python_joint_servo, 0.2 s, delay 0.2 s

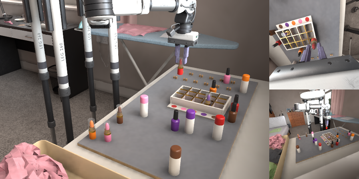R joints 39 104 -86 127 104 -84 -20, 577 170 193, 0 1 -100, -95 -31 0, 23. Torso joints 629. Base. Camera 1224 -638 540, -69 59 -43, 65 76 0
arm.servo_j([0.678, 1.815, -1.494, 2.223, 1.814, -1.472, -0.346])
arm.gripper.move(0.023)
torso.move(0.629)
base.move(0.000, 0.000, 0.000)

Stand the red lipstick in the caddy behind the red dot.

arm.servo_j([0.773, 1.771, -1.543, 2.190, 1.752, -1.469, -0.477])
arm.gripper.move(0.018)
